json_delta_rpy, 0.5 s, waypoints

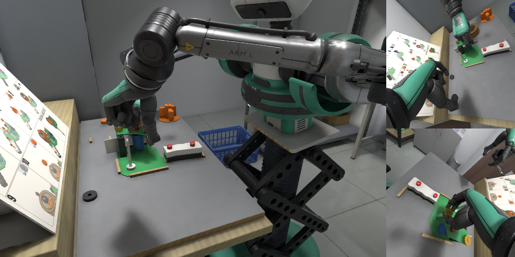R 465 -54 112, -1 -1 -100, 10 100 -1, 17, tips 16 33 123, 24 65 125, 5 65 125, -9 41 58, -21 41 52. L 526 199 213, 1 -1 -100, -35 94 -1, 37, tips 15 -11 113, 15 -83 114, 7 -44 74, -10 -40 66, -21 -39 60. Base. Camera 587 643 440, -33 -84 -43, -93 36 -1

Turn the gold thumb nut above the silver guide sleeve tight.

{"right": {"position": {"x": -1.6, "y": 2.3, "z": 0.6}, "rotation": {"roll": 0.5, "pitch": -0.1, "yaw": -42.5}, "grip": 0.02, "thumb": {"thumb_x": 1.2, "thumb_y": 14.6, "thumb_z": -4.8}, "index": {"index_x": -1.8, "index_y": -9.0, "index_z": -2.4}, "middle": {"middle_x": 0.1, "middle_y": -7.5, "middle_z": -2.7}, "ring": {"ring_x": -1.0, "ring_y": 0.8, "ring_z": -0.8}, "little": {"little_x": 0.2, "little_y": 0.3, "little_z": -0.4}}, "left": {"position": {"x": 0.7, "y": 0.6, "z": -0.4}, "thumb": {"thumb_x": -0.9, "thumb_y": 0.0, "thumb_z": -0.3}, "index": {"index_x": 0.0, "index_y": 0.1, "index_z": 0.1}, "middle": {"middle_x": 0.0, "middle_y": 0.0, "middle_z": 0.1}, "ring": {"ring_x": 0.0, "ring_y": 0.1, "ring_z": -0.4}, "little": {"little_x": 0.5, "little_y": 0.3, "little_z": -0.4}}, "base": {"forward": -0.1, "left": 0.0, "turn_left": 0.0}}
